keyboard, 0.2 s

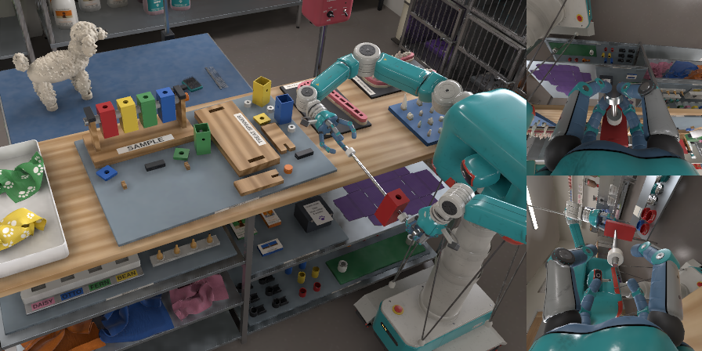R 313 1069 1293, 51 16 -84, 36 85 38, 64, tips 0 -39 123, 38 0 123, 0 39 123, -39 0 123. L 501 1135 985, -18 94 29, -27 24 -93, 16, tips 0 14 121, 14 0 122, 0 -15 122, -15 0 122. Base. Camera 1256, 4 69 73, 100 -6 0

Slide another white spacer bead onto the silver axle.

R> a5 r2 w9 L> x15
